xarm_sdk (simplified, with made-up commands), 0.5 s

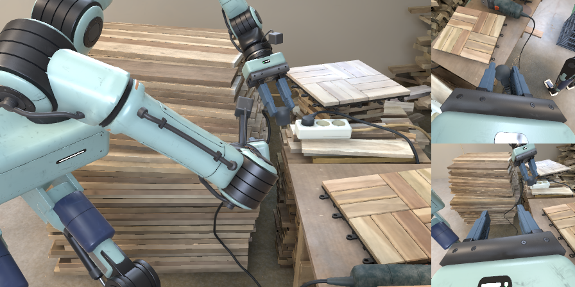R 252 264 678, -67 66 -33, 67 73 10, 60. L 159 543 634, 68 -23 -69, -44 -89 -14, 34. Camera 740 -318 1112, -59 65 -49, 74 67 0
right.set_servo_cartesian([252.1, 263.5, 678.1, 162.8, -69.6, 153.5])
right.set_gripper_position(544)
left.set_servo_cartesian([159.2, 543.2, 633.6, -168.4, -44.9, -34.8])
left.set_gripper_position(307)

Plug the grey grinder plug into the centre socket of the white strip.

right.set_servo_cartesian([252.1, 263.5, 677.9, 162.8, -69.6, 153.5])
left.set_servo_cartesian([150.5, 612.8, 618.7, -173.6, -43.5, -7.1])
left.set_gripper_position(0)
